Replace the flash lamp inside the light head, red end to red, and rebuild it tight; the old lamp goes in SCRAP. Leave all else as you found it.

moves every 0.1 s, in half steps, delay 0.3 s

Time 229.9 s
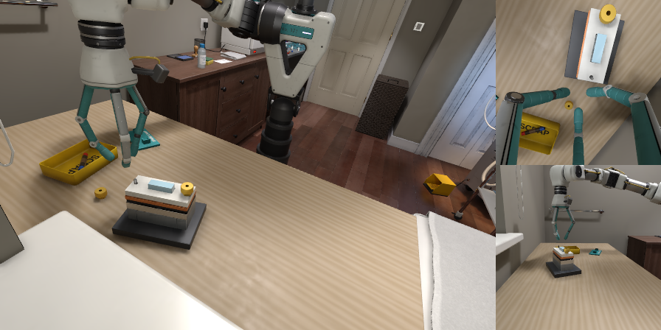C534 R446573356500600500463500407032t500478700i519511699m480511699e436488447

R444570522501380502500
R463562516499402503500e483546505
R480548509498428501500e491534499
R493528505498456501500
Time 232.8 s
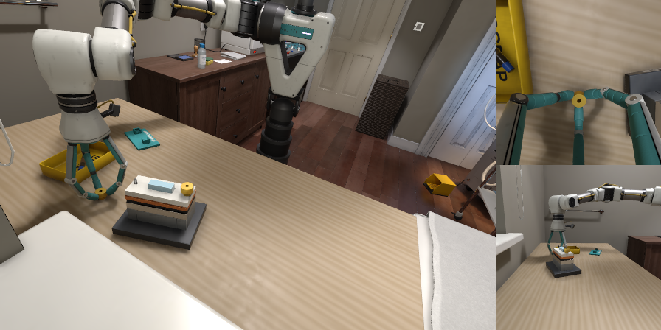C534 R429603362500600501568500426018t500486698i514508699m486509699e426508452

R516432496500406500500
R521426493500388500500e507478497
R528426490500378500500e511480491
R533426486500374500500e517478484
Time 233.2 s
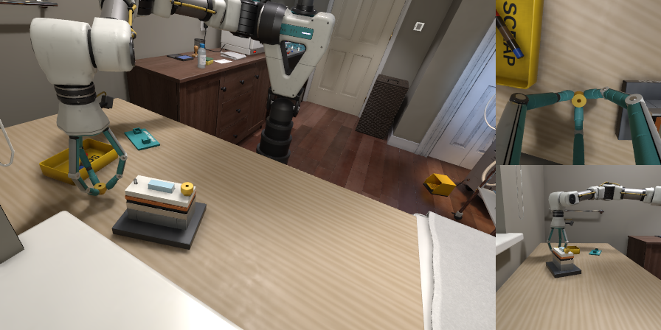C534 R429597361500600500584500446018t500486698i514508699m486509699e426506452

R539430484500372500500
R542434482500372500500
R548438480500372500500e525486476
R552442478500372500500
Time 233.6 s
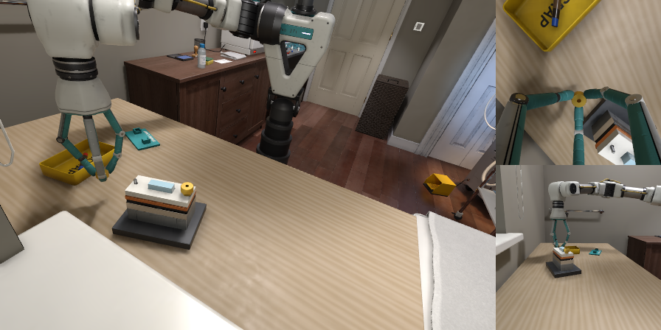C534 R433586360500600500600500509018t500486698i514508699m486509699e427502452

R556444474500372500500
R561450474500372500500
R564460471500374500500e536498467
R566468470500380500500e539500464
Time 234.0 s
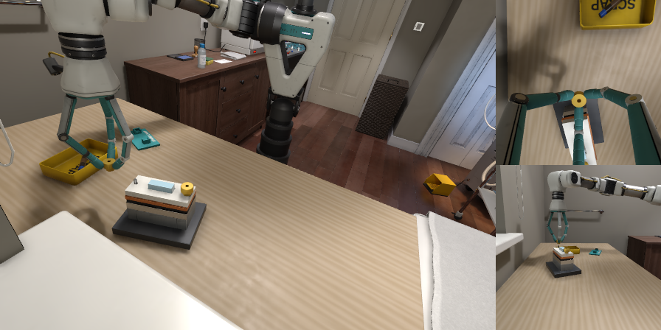C534 R440576356500600500569499572018t500486698i514508699m486509699e430499449

R559482475498396501500e532500469
R546496481498420501500t500516495i476487490m524486490
R528506490500448500500
R514506496500472500500
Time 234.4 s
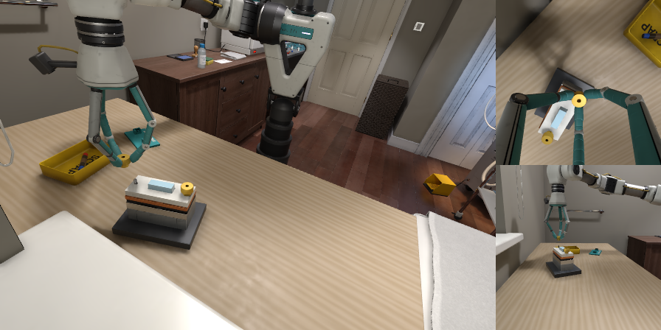C534 R450570352500600501508499600018t500486698i514508699m486509699e436498444

hold
R504498500
hold
hold
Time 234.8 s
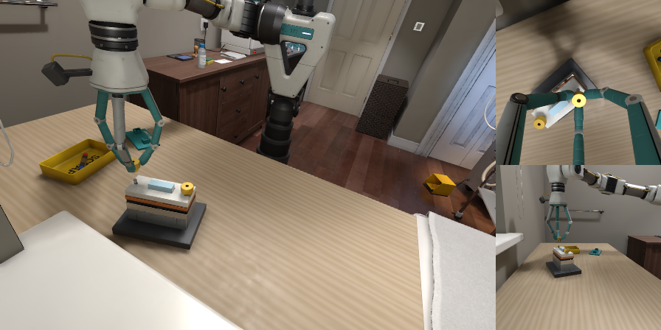C534 R455571350500600501479499598018t500485699i514508699m486509699e439499441

R503504501
R503510501499500498500
R503518501
R503524501
R503524503
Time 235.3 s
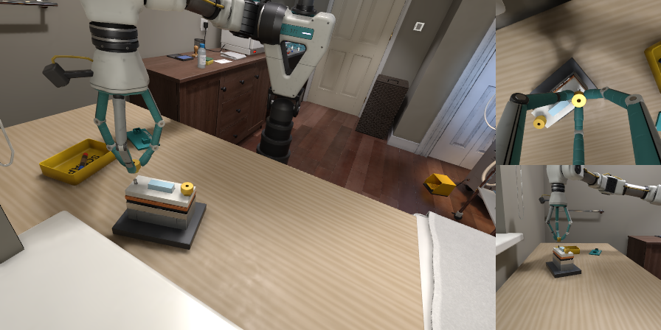C534 R455572349500600500478500598018t500485699i514508699m486509699e439499441

R503522503
R503518501
R503514501
hold
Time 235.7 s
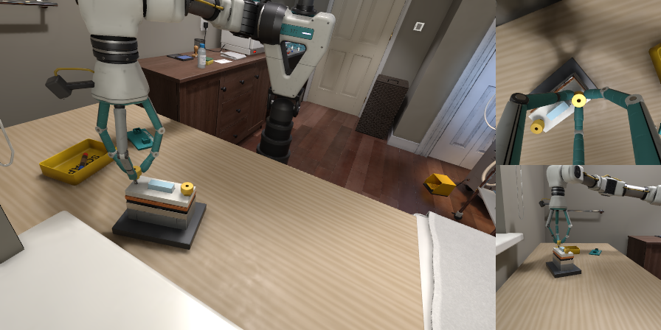C534 R455576349501600500478500598018t500485699i514508699m486509699e438502441

hold
hold
R503500501
hold
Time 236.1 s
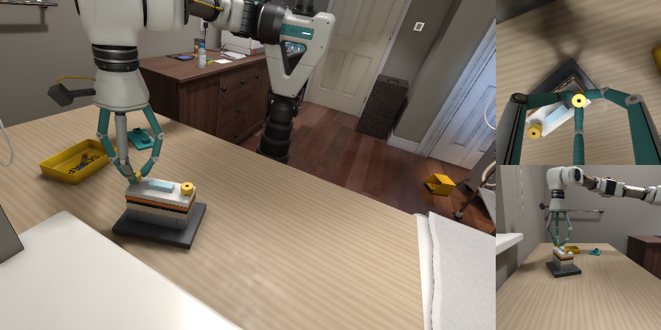C534 R455578349501600500478500598018t500486699i514509699m486509699e438503441

hold
R503500501500506500500i476486489m524486489
R503500501500514500500
R503498501500534500500e504496498
R503498501500556500500
R503498501501586502500
R503500501501614502500t500516495i474489489m522485490e506494498
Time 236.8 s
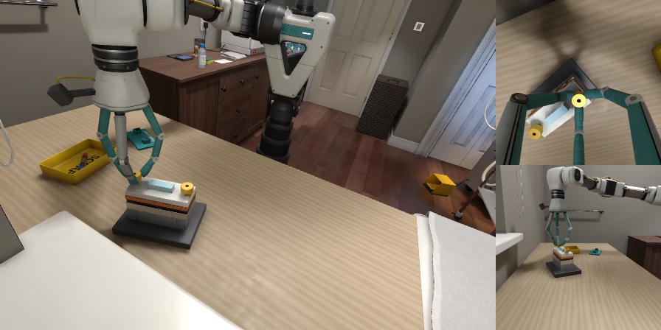C534 R455578349501600500481500598018t500486698i514508699m487509699e438503441

R501500502500632500500
R501498502500640500500e504490498
R502500504500642500500
R502498504500644500500e504488498
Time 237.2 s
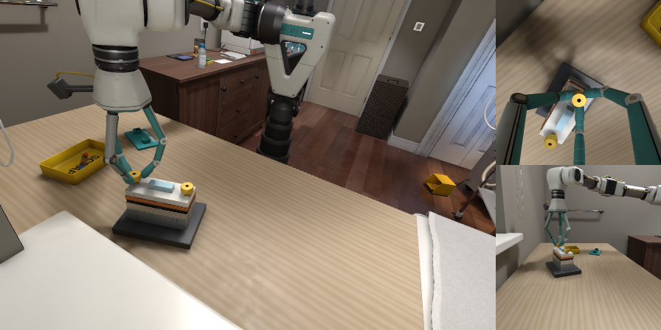C534 R455578349500600500521500598018t500486699i515507699m487510698e438502441

R502500504500644500500
R502498504500644500500e507488495
R503500503500644500500
R503500503500644500500e507486497
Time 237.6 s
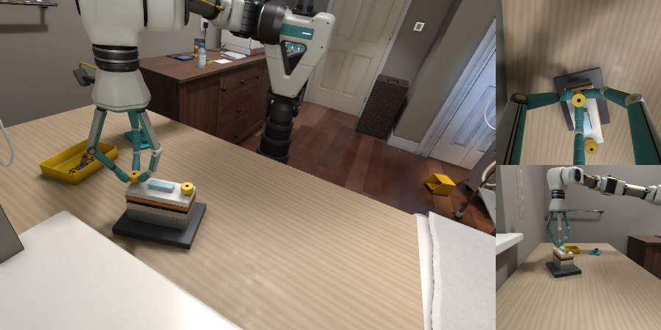C534 R454578350500600500584500555018t500485699i514508699m487509698e439500441

R503500503502644499500
R503498503502644499500t500516495i474489489m522485490e511486495
R503498503500644500500
R503498503500644500500e511482495
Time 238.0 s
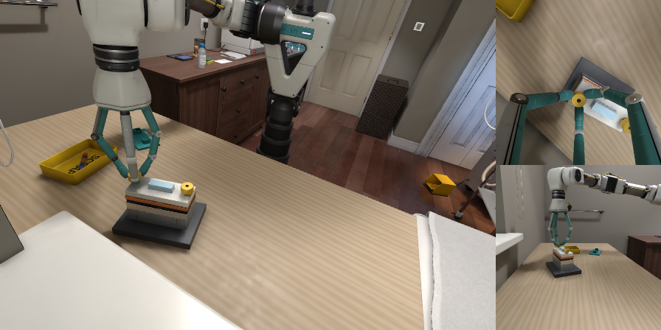C534 R454578350500600500598500478018t500485699i514508699m487509699e439497441

R503500503500644500500
R503500503500644500500
R505500502500644500500e513484495
R505498502500644500500
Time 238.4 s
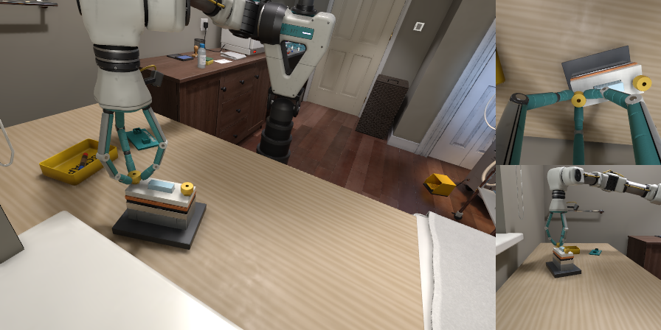C534 R455578350500600500553500415018t500485699i513508699m486509699e440494441

R504498500500644500500
R504500500500644500500e517484493
R504500500500644500500
R504498500500644500500e520480491
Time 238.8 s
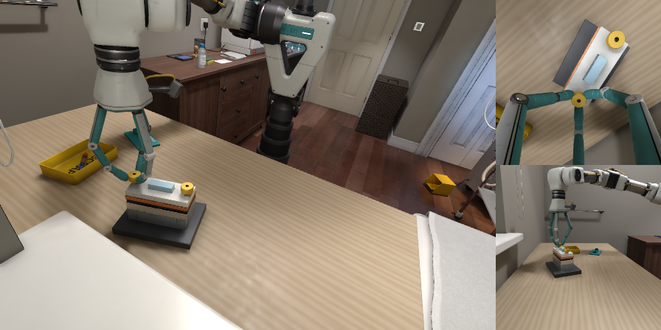C534 R455578350500600500476500403018t500485699i513508699m486509699e442491441

R503498501500644500500
R503498501500644500500e521482493
R503498501500644500500
R503500501500644500500e509498492
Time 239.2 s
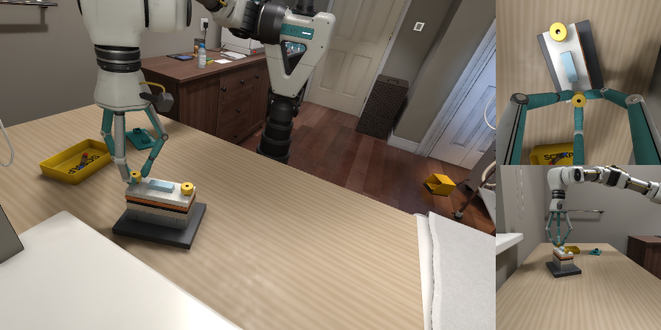C534 R455578350500600500414500449018t500486699i513509699m486509699e444488440

R503500501500644500500
R503500501500636500500
R503498501500600500500
hold
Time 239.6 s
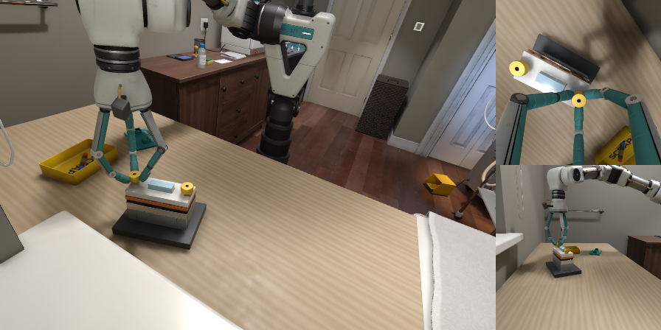C534 R455578350500600500403500526018t500486699i513509699m486509699e447484440

R503498501500524500500
Ri475487489
hold
hold
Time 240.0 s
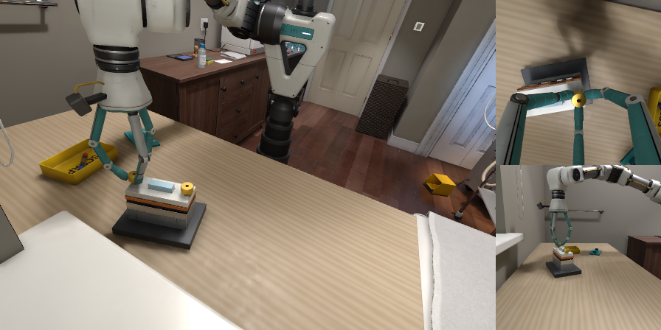C534 R455578349500600500435500576018t500485699i513509699m486509699e448483439

hold
R503500501500496500500t500508498i487493495m512492496
R503500501500490500500t500499500i500500501m500500501
R503498501500478500500i501500500m499500500
R503500501500460500500t500499500i501501500m499501500e500510496
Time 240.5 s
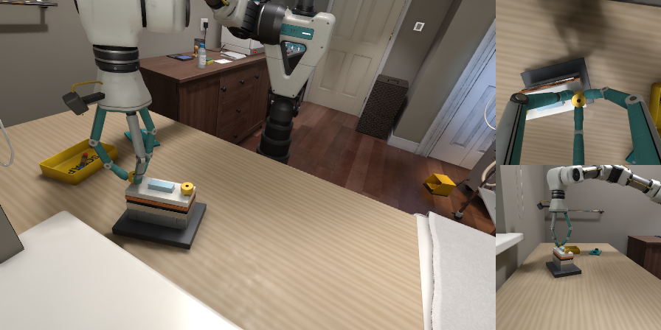C534 R455578349500600500438500579018t500485699i514508699m486509699e448483439

R503500503500428500500t500498500i501501499m499501499
R503498503500398500500t500498500i501500500m499501500
R502496504498376501500t500498500i501500500e481530501
R501496502498366501500
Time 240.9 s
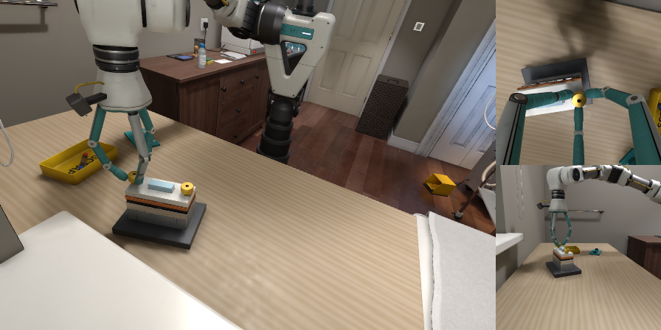C534 R455579349501600500430500572023t500484699i516510699m484510699e448484439

R503496501498360501500t500498500e483530501
R503496501500360500500i501500500m499500500
R503496501500360500500t500498500e492526497
R502498504500360500500m499500500
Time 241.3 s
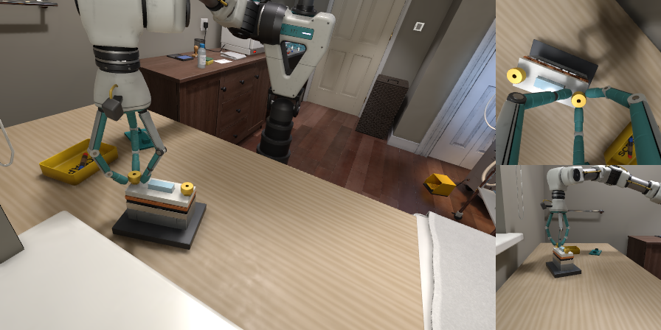C534 R455579350500600500402500518026t500481699i517510699m483511699e445487440

R501498502498360501500i501500500
R502496504500360500500e491524499
R502498504500360500500
R503496501500358500500e497520497
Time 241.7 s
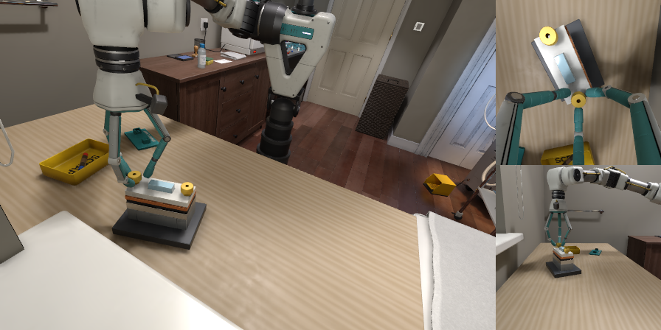C534 R455579350500600500417500444029t500479699i518510699m482511699e443490440

R503496501498358501500
R503498501498358501500
R503498501498360501500e496522495
R503498501500360500500
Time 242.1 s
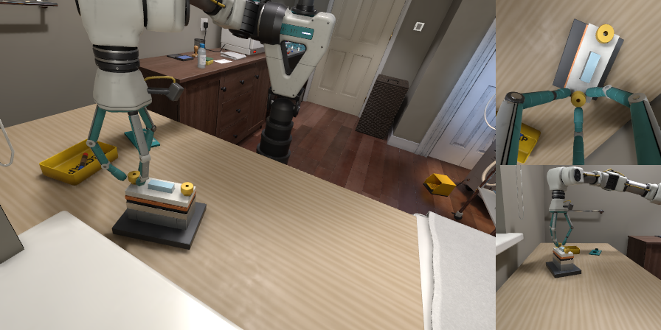C534 R455578350501600500480500402029t500479699i518510699m482511699e441494441

R503498501501360502500
R503498503500360500500e498520496
R503498501500360500500
R503496503500360500500e500514496
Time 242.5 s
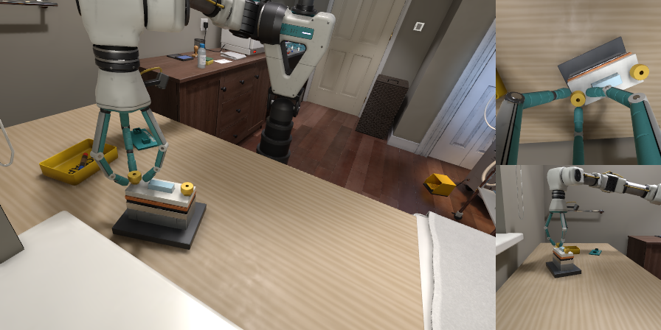C534 R455578350501600500555499417029t500479699i518510699m482511699e440496441

R503496503498358501500
R503496501498358501500
R503498501498358501500e498516496
R503498501500360500500
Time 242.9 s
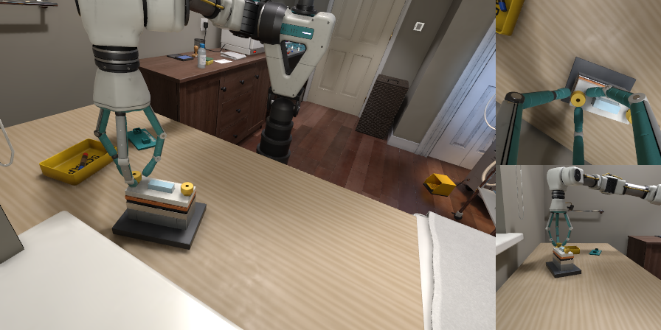C534 R455579350501600500598499479029t500479699i518510699m482511699e439499441

R503498501500360500500
R503496501498360501500e499512498
R503498501498360501500
R503496503498364501500t500502500i498499500m502499500
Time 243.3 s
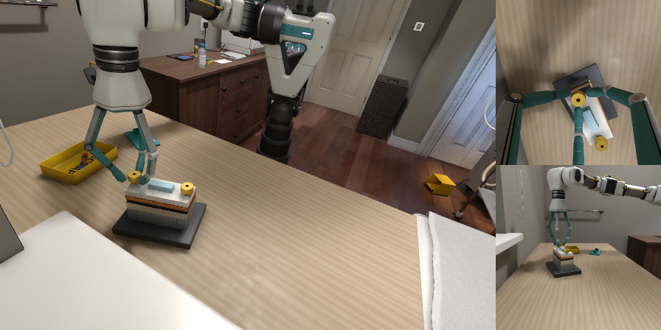C534 R455578350501600500584500554029t500479699i518510699m482511699e438501441

R503498503500384500500t500504500i496498500m504498500e501512497
R501498502500408500500m504498500
R503498501500438500500t500504500i496498500m504498500
R503496501500460500500t500504500i501500500m499500500
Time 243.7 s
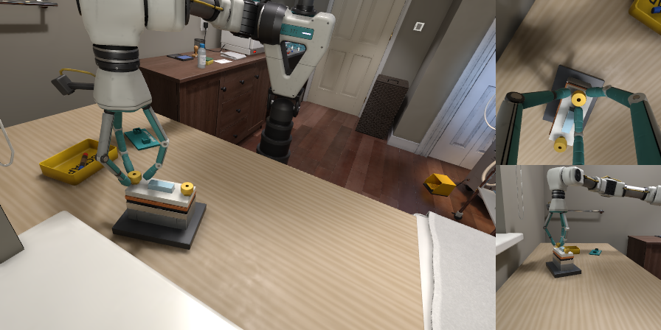C534 R455578350501600500522500597028t500479699i518510699m482510699e438503441

R503498501500484500500t500502500i497497499m504498499
R503498503500504500500t500509497i487492495m514493495
R503498503500530500500t500516494i478487491m523488491
R503498503500554500500t500518492i476486489m525487489e504496498
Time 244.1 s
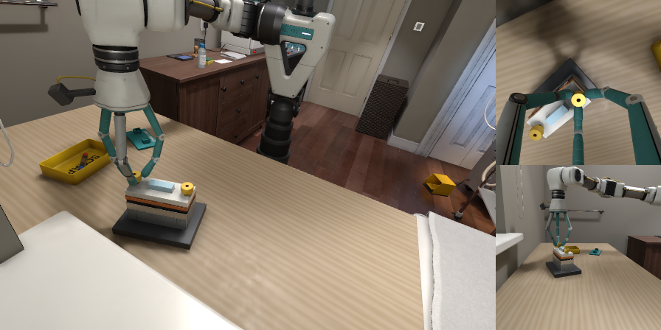C534 R455578350501600500480500598022t500483700i515510700m485508700e438504441

R503496501500586500500t500517493i476487490
R503496501501614502500m522486490
R503496501501632502500e507490497
R503496503501640502500
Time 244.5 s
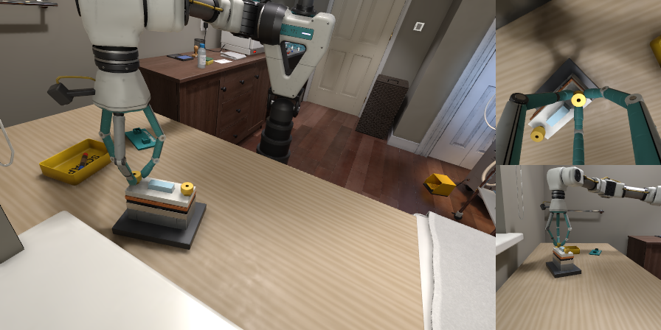C534 R455579350501600500491500600018t500485698i515507699m487508699e438504441

R503496503500644500500i475489489
R503496503500644500500e504494498
R503496503500644500500
R503496503500644500500e506488498
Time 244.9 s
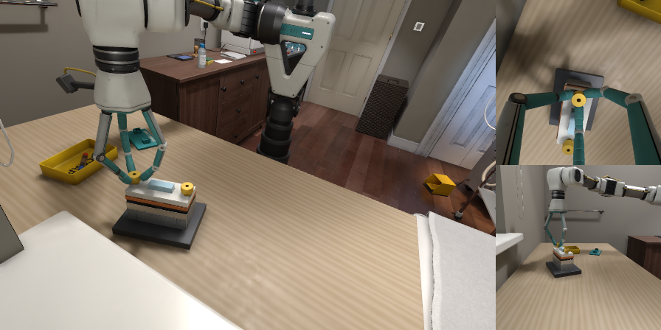C534 R455579350500600500554500584018t500485698i515507699m487508699e438502441

R503496503500644500500
R503496503500644500500i475490490m522486490e508486494
R503496501500644500500
R503496501500644500500e510486493
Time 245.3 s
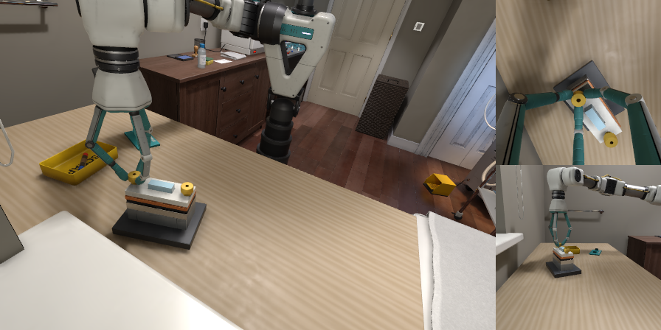C534 R455579350500600500598500520018t500484698i514507699m487508699e438501441

R503496501500646500500
R503496501502646499500
R503496501502646499500e514486492
R503496501500644500500
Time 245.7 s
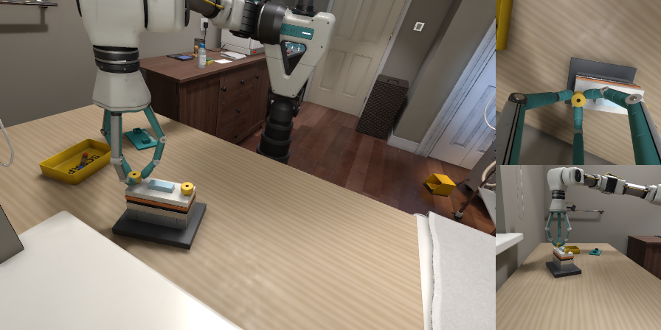C534 R454579350500600500583499444018t500485698i514508699m487508699e439498441

R503496501500644500500
R503496503500644500500e509486496
R503496501500644500500
R503496501500644500500e514484492
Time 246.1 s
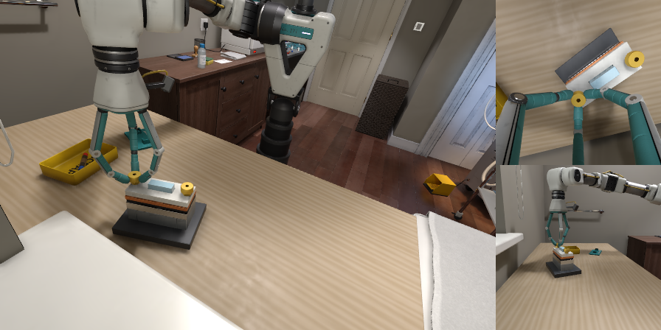C534 R454579350500600500517500401018t500484698i514508699m487507699e440495441

R504496500500644500500
R503496501500646500500m524487489e518482490
R503496501500646500500
R503496501500644500500
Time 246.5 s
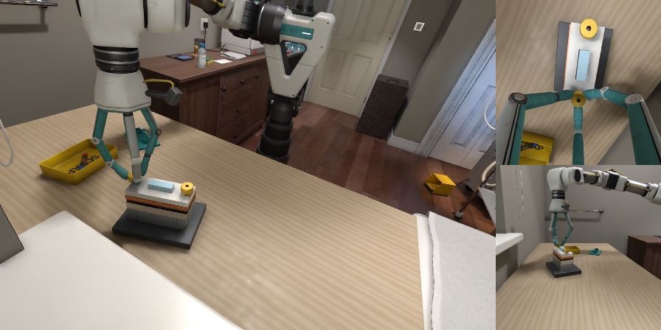C534 R455579350500600500441500419018t500485698i513508699m486508699e441492441

R503496501500644500500e518482492
R503496501500644500500
R503496501500644500500e522480491
R503496501500638500500
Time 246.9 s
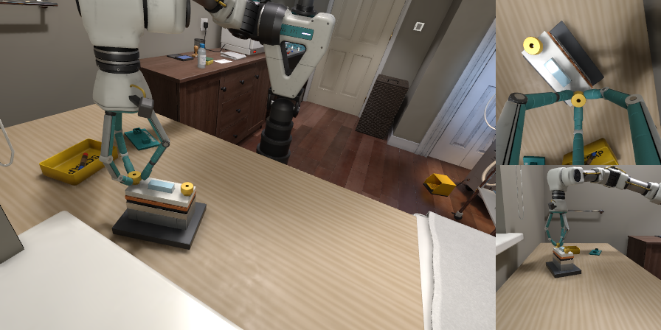C534 R455579350500600500401500486018t500485698i513508699m486508699e444489440

R503496501500600500500
R503496501500558500500
hold
hold
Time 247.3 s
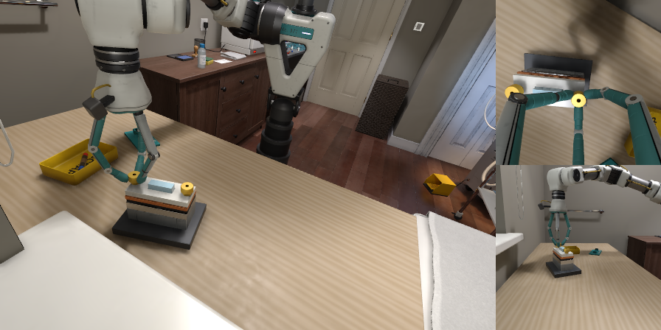C534 R455579350500600500420500561018t500485698i513509699m486508699e447485440

hold
hold
hold
R503496503500496500500t500508498i488494496m512493496
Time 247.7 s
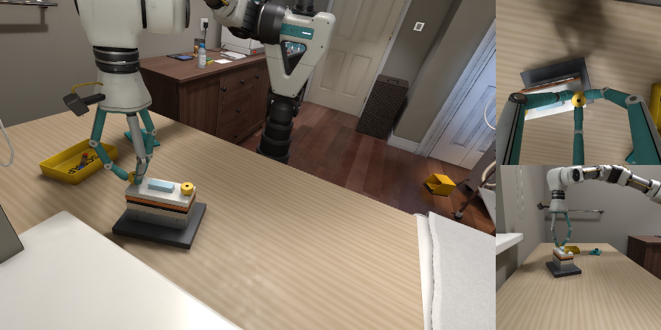C534 R455579350500600500438500579018t500485698i513509699m487508699e448484440

R503496503500490500500t500501500i500500501m500500501
R503496503500478500500t500499500i501500500m499500500e502506495
R503496503500460500500t500499500i501501500m499501500
R503498501500428500500t500498499i501501499m499501499
R501498502500398500500e486522497
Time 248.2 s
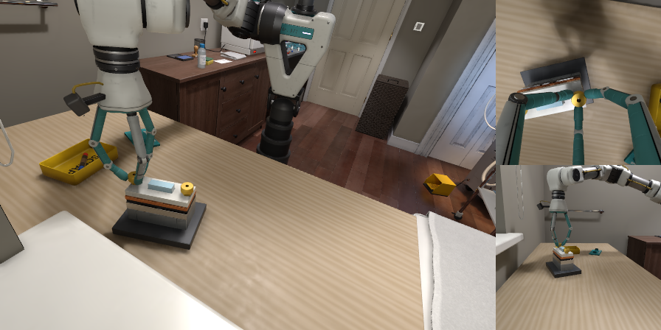C534 R455579350501600500436500577021t500484698i515509700m485509700e447484440

R501498502498376501500i500499499
R503498501498366501500t500500501i501500500m499501500
R503498503498360501500t500499501m498501500e484530498
R501498502500360500500
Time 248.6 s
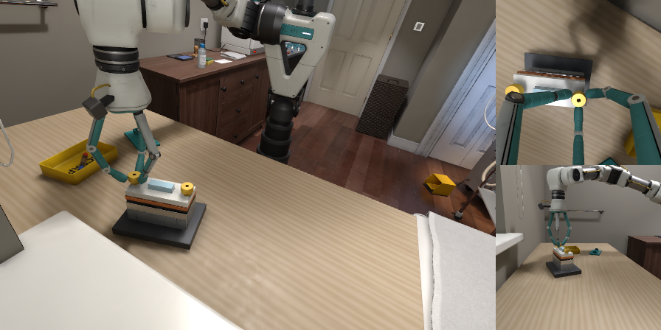C534 R455579350501600500411500545025t500482698i516511699m484510699e446485440

R503496501500360500500
R503496501500360500500t500498501i501500501e491526499
R503496501500360500500
R503496501498360501500
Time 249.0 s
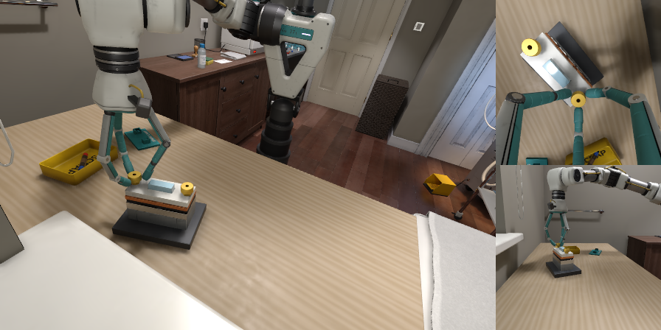C534 R455579350500600500405500470027t500481699i517511699m482511699e443489440

R503500503500360500500i501500500e493526499
R503500501500358500500
R503498503500358500500e498520494
R503496501498358501500
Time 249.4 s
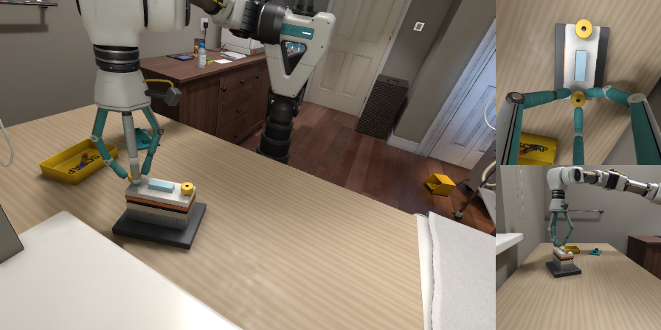C534 R455579350500600500453500412029t500479699i518511700m482511699e442493441

R503496501498360501500m499500501
R503498501500360500500e497520499
R502498504500360500500
R503496501500360500500
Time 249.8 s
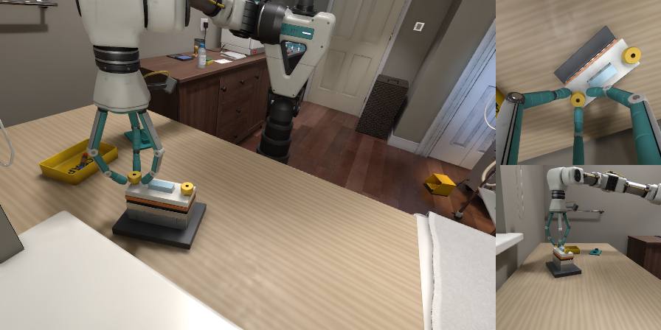C534 R455579350500600500529500404029t500479699i519511700m482511699e440495441

R503496501498360501500e498516496
R503498501498358501500
R503498503498358501500
R503498503500358500500e500518496
